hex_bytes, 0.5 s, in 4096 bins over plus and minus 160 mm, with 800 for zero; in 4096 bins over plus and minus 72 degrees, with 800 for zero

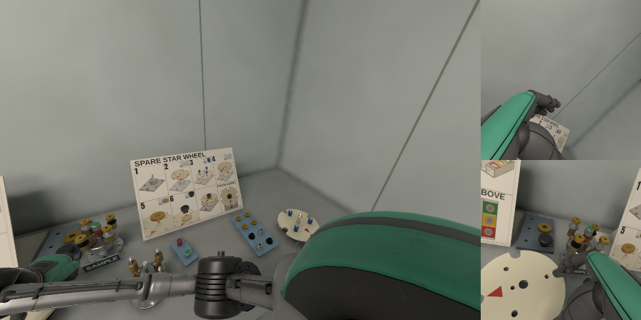R -424 447 203, -33 94 -5, -17 -1 98, 93, tips 15 -7 124, 24 101 126, 7 100 125, -10 40 66, -22 40 59. L -382 95 128, 85 -1 52, 52 19 -83, 96, tips 15 12 123, 21 -106 124, 4 -106 125, -13 -107 122, -28 -104 102. Base. Head -46 22. Camera 1386, 2 41 91, 100 -5 0

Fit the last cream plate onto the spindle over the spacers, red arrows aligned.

7FA80982680080080011E7FF7F47FF7DA80D8007F374B7F3800800800800800800800800800800800800000800800800800800800800800800800800800800800800800800800800800
